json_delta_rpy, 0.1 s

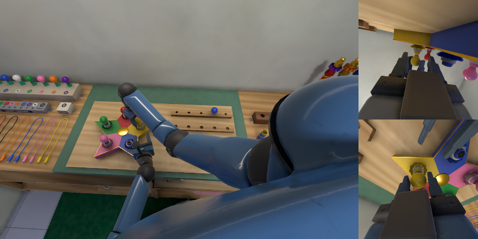R 620 -76 891, 0 0 -100, -41 91 0, 48. L 537 -56 862, 93 -21 -31, 22 97 0, 54. Base. Camera 93 -34 1618, 49 -27 -83, -48 -88 0

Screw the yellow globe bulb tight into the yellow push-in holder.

{"right": {"position": {"x": 0.3, "y": 0.0, "z": 1.3}, "rotation": {"roll": 0.0, "pitch": 0.0, "yaw": 6.0}, "grip": 0.56}}
